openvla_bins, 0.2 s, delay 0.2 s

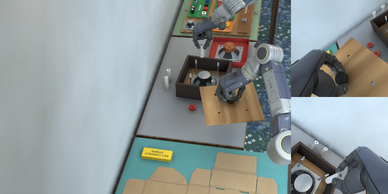R 233 -212 1852, 5 73 69, -96 -15 22, 3, tips 15 33 124, 16 59 126, 7 45 64, -10 42 57, -22 42 52. L 303 2 1580, 10 73 68, 98 4 -19, 24, tips 15 -27 124, 24 -66 125, 7 -66 125, -11 -43 56, -22 -42 51. Base. Camera 1288, -10 -73 -67

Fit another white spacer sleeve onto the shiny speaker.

144 135 127 128 130 130 0 128 128 128 128 128 128 128 128 128 128 128 128 128 128 128 128 128 128 128 128 128 25 128 128 128 128 128 128 128 128 128 128 128 128 128 128 128 128 128 128
